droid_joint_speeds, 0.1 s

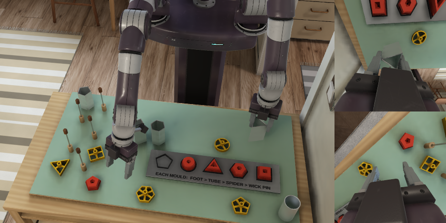R joints -1 63 14 56 -13 34 38, 643 -208 939, 24 -12 -96, -46 -89 0, 69. L joints 9 28 28 99 -1 25 -21, 428 247 986, -1 1 -100, -23 -97 -1, 49. Torso joints 817. Base. Camera 1287 50 2018, -64 -10 -76, -15 99 0

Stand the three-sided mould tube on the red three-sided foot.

[0.26, 0.38, -0.19, -0.46, -0.15, 0.15, 0.22, 0.27, -0.48, 0.34, -0.23, -0.49, -0.03, 0.40, 0.22, 0.59, 0.000, 0.000, 0.000, 0.00]
